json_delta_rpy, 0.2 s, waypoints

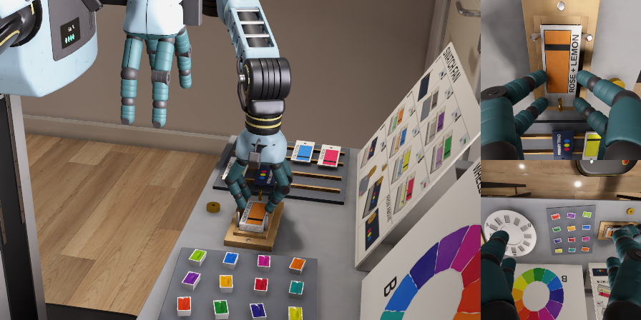R 365 -348 320, 0 0 -100, 0 100 0, 112, tips 19 -66 131, 19 66 131, -19 66 131, -19 -66 131. L 467 -94 44, -2 0 -100, -100 3 2, 31, tips 19 24 131, 19 -23 130, -19 -23 131, -19 23 130. Base. Camera 579 -1092 611, -13 89 -44, 99 16 3

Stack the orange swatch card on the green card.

{"right": {"position": {"x": 0.1, "y": -0.1, "z": 0.0}}, "left": {"position": {"x": 0.2, "y": -0.1, "z": -0.2}, "grip": 0.32, "thumb": {"thumb_x": 0.0, "thumb_y": 2.4, "thumb_z": 0.0}, "index": {"index_x": 0.0, "index_y": -4.2, "index_z": 0.5}, "middle": {"middle_x": 0.0, "middle_y": -3.0, "middle_z": 0.6}, "ring": {"ring_x": 0.0, "ring_y": 2.5, "ring_z": 0.8}}, "base": {"forward": 0.1, "left": 0.0, "turn_left": 0.0}}
